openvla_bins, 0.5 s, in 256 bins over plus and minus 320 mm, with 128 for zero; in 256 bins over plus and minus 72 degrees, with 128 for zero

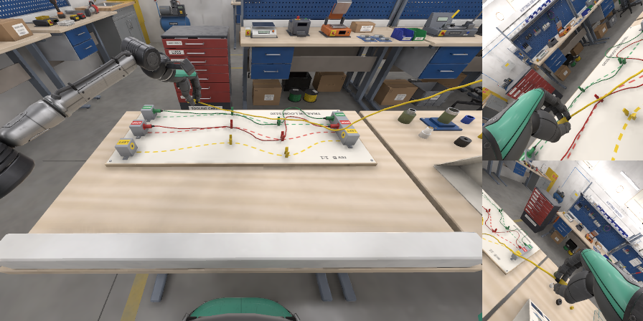R 618 -204 227, -1 54 84, -23 -82 52, 8, tips 16 33 125, 23 54 125, 6 56 125, -10 42 56, -22 42 51. L -159 -206 610, 6 56 83, -35 79 -51, 8, tips 15 -35 124, 23 -56 125, 5 -59 126, -10 -43 56, -22 -42 51. Base. Head 0 42. Camera 471, 0 -69 -73

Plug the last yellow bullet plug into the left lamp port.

128 128 128 128 128 128 0 128 128 128 128 128 128 128 128 128 128 128 128 128 128 128 128 128 128 128 128 128 0 128 128 128 128 128 128 128 128 128 128 128 128 128 128 128 128 128 128 128 128
